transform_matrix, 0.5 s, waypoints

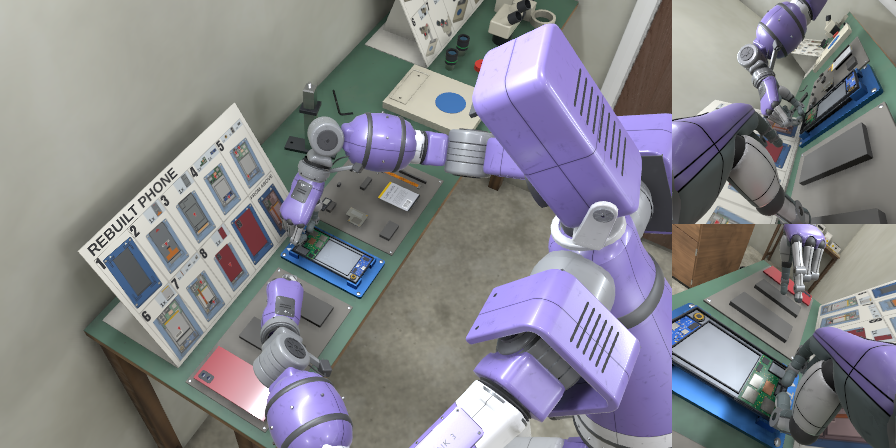R 583 18 24, 0 2 -100, 0 100 2, 2, tips 18 33 107, 19 58 108, 7 43 68, -10 41 61. L 520 194 58, 47 -27 -84, -31 84 -44, 55, tips 15 1 125, 15 -94 126, 6 -44 74, -10 -40 66. Base. Camera 87 708 1159, 32 -52 -79, -85 -53 0
right matrix: -1.000 -0.003 -0.003 0.583 -0.003 1.000 0.020 0.018 0.003 0.020 -1.000 0.024; gripper: 0.002; thumb: 0.018 0.033 0.107; index: 0.019 0.058 0.108; middle: 0.007 0.043 0.068; ring: -0.010 0.041 0.061
left matrix: -0.828 -0.309 0.467 0.520 -0.466 0.844 -0.267 0.194 -0.311 -0.439 -0.843 0.058; gripper: 0.055; thumb: 0.015 0.001 0.125; index: 0.015 -0.094 0.126; middle: 0.006 -0.044 0.074; ring: -0.010 -0.040 0.066
base: 0.000 0.000 0.000

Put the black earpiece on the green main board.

right matrix: -1.000 0.001 -0.001 0.583 0.001 1.000 0.024 0.025 0.001 0.024 -1.000 0.021; gripper: 0.000; thumb: 0.018 0.035 0.105; index: 0.019 0.054 0.107
left index: 0.015 -0.095 0.126
